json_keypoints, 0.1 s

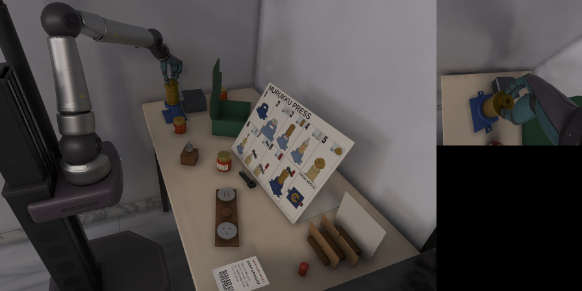R 422 404 186, 0 0 -100, 71 71 0, 32, tips 14 23 124, 23 71 126, 6 70 126, -10 42 57, -22 41 51. Base. Camera 213 -826 731, 27 76 -59, 94 -33 1
{"arm": {"points": [421.7, 404.6, 306.4, 402.9, 385.9, 186.5, 440.1, 423.0, 186.4], "thumb": [13.8, 23.4, 124.2], "index": [23.4, 71.3, 125.5], "middle": [5.5, 70.4, 125.5], "ring": [-9.9, 41.5, 56.8], "little": [-22.2, 41.2, 51.5]}, "base": [0.0, 0.0, 0.000]}

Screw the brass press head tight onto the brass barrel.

{"arm": {"points": [422.2, 404.6, 307.7, 409.7, 375.5, 187.8, 434.3, 433.1, 187.6], "thumb": [14.8, 17.4, 124.2], "index": [23.4, 77.3, 125.5], "middle": [5.5, 76.4, 125.5], "ring": [-9.9, 41.5, 59.8], "little": [-21.9, 41.0, 51.8]}}
